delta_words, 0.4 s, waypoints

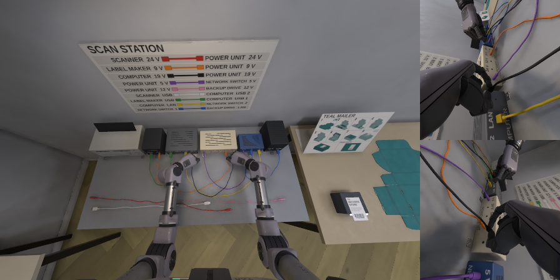R 153 857 268, -3 80 60, -97 -16 16, 0, tips 14 43 109, 22 63 109, 5 45 62, -12 43 55, -28 41 50. L -116 856 254, -4 80 59, -95 14 -26, 0, tips 12 -42 107, 22 -62 110, 5 -46 62, -12 -43 55, -28 -41 51. Base. Head 0 66. Camera 934, 0 91 41, 100 0 0

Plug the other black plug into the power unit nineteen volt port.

R right 0 tipaway 0 open 1t504511493i499489494m500500500r500500501l500500500 L right 6 away 8 tipaway 1 cw 2 tipright 1t508485490i499516490m500500499r500499499l500500499 B500501500
